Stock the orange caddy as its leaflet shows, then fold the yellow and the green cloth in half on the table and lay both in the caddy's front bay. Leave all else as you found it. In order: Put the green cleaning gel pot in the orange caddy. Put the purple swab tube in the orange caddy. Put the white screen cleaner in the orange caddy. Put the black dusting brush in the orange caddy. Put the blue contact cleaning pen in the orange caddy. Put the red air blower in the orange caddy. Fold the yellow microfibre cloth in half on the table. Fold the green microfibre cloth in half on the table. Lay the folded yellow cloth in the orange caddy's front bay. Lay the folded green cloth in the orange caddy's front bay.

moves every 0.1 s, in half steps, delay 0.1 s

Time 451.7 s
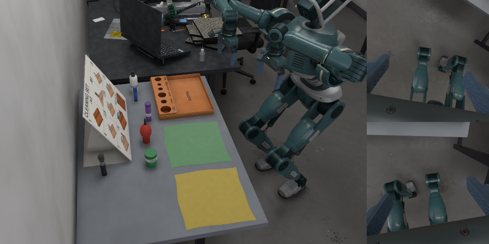C542 R554740634500600499456501590110e550698709 L590722563500600500457500590110e652678522

hold
B501501500
B503503499
B506507497
B510510496
B513513495
B516516494
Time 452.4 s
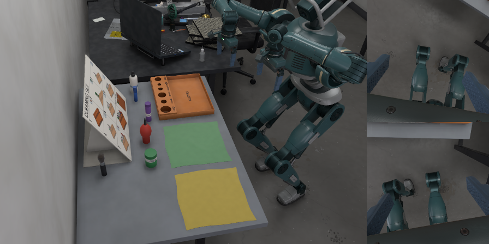C542 R553740630500600499457501590110e549698705 L588722559500600500457500590110e649678516

B519520492
B522522491
B525525491
B527527490
B529529488
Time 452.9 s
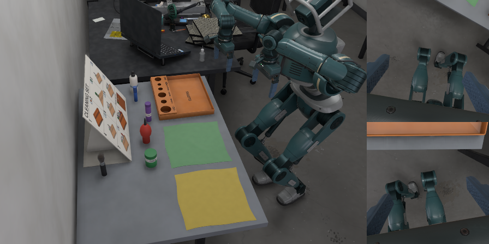C542 R547740618500600499459501591110e545698692 L580722546500600500460500592110e639678500

B531531488
B533533487
B535535486
B535536486
B536537486
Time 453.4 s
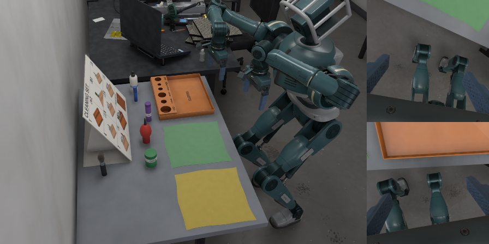C542 R537740600500600499464501593110e539698673 L567722525500600500465500594110e623678477

B537537486
B539538485
B539539485
B538539485
B538538485
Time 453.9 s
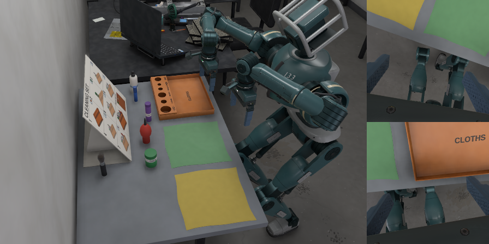C542 R525740579500600499469501595110e531698651 L550722503500600500470500595110e604678451

B537537485
B536536486
B535535487
B533533487
B532532487
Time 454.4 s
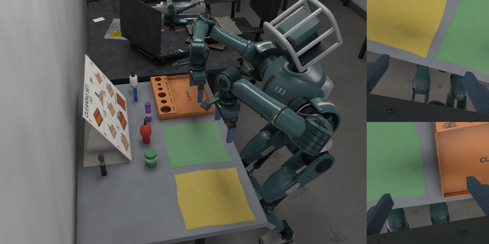C542 R513740559500600499474501597110e523698632 L534722482500600500475500597110e585678428

B530530488
B528528489
B525525490
B523523491
B520520493
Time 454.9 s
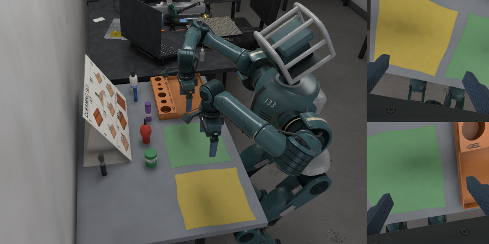C542 R502740545500600499479501598110e516698618 L520722467500600500480500598110e569678411

B517518494
B514515494
B511511495
B508508497
hold
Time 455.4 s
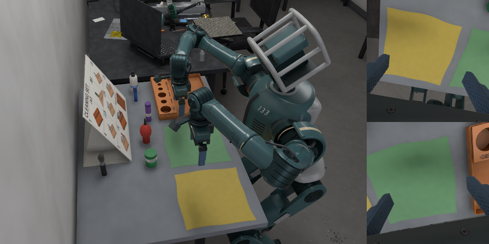C542 R496740537500600499481501598110e512698611 L512722459500600500482500598110e561678403

B501501499
hold
hold
hold
hold
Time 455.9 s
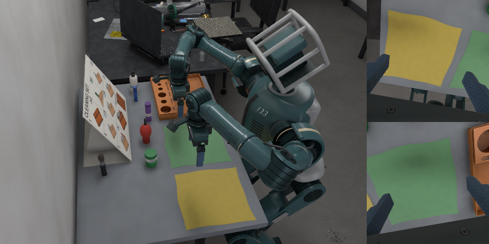C542 R496740537500600499481501598110e512698611 L512722459500600500482500598110e561678403

hold
R486510478500500500473
R469520453
R455530431
R447536419500498500500
R445538414
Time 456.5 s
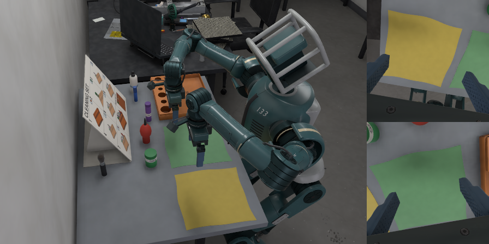C542 R489745526500600499481501598083e505700597 L512722459500600500482500598110e561678403

R444538412
R444538412500500500500
R445538416
R455532429501500502500
R466522448
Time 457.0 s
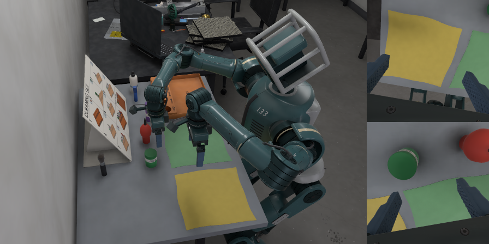C542 R474755503501600500480500598083e499705572 L512722459500600500482500598110e561678403

R481510472
hold
R498500501
hold
hold
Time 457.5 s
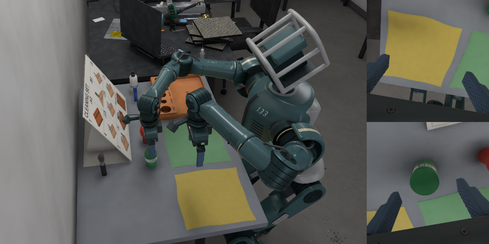C542 R470757497500600500480500598083e498706568 L512722459500600500482500598110e561678403

hold
R497526495500498500484
R495552489
R495562491e497524490
R498552496
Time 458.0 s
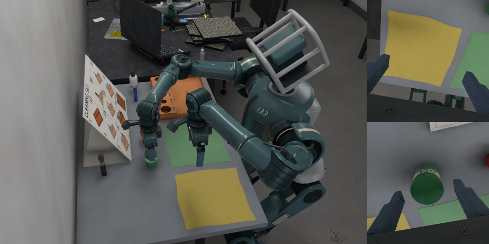C542 R469766496500600500479500598067e498710566 L512722459500600500482500598110e561678403

R500530500
R500510500
hold
hold
R500500500500500500477
hold
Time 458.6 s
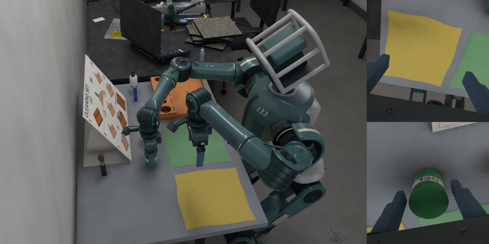C542 R469770496500600500479500598065e498712566 L512722459500600500482500598110e561678403

hold
hold
hold
hold
R500486500
R501462502
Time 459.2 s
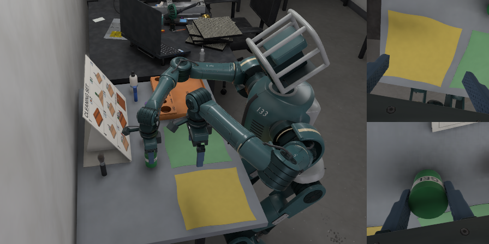C542 R469770496500600500479500598048e498711566 L512722459500600500482500598110e561678403

R508446520
R525448553
R535462577
R541476589
R544484594
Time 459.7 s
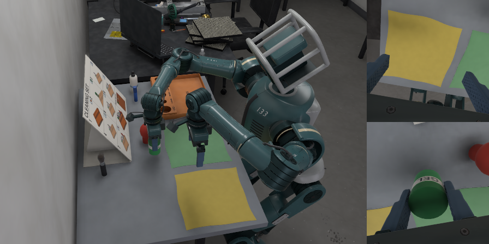C542 R475758508500600500479500598048e500705583 L512722459500600500482500598110e561678403

R543486597
R539488597e534492597
R533488600
R523486603
R514486603
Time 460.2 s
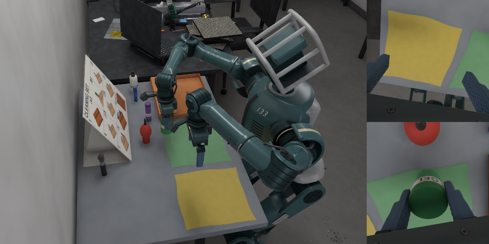C542 R485755535500600500479500598048e509705610 L512722459500600500482500598110e561678403

R506486603
R496486606
R489486605e559508566
R488490603
R490504581
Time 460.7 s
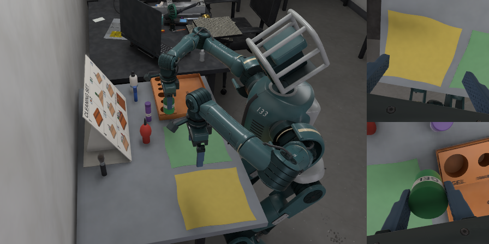C542 R485751563500600499479501598048e525708629 L512722459500600500482500598110e561678403

R493528544
R497534517
hold
hold
hold
